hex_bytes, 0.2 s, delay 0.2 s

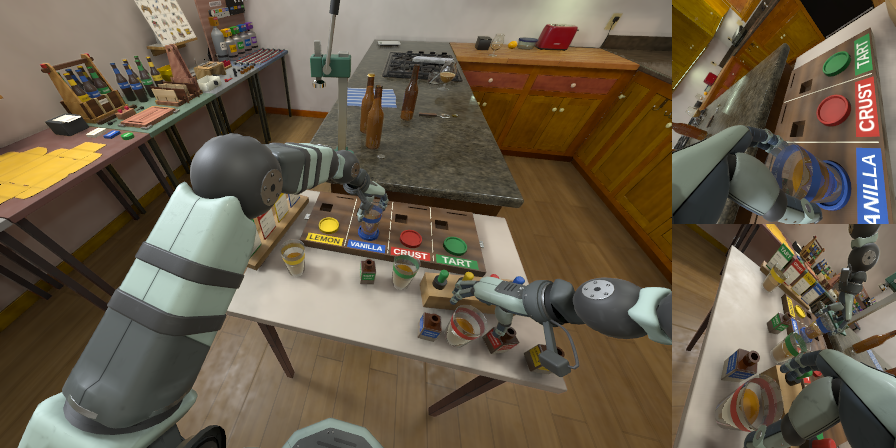R 268 461 208, 0 100 0, -60 0 80, 73, tips 12 -4 104, 20 82 105, 5 82 105, -9 34 55. L 97 465 503, -1 100 0, -80 -1 -61, 68, tips 13 0 105, 20 -80 105, 6 -80 105, -8 -34 50. Base. Camera 579, 0 71 70, 100 0 0

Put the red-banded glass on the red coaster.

7FD7FF8DE8008008003427FF84D8008017C18008007B78008008008007FE8096718008008001BC7FF8168008017EA8008017E3801800800800800800800
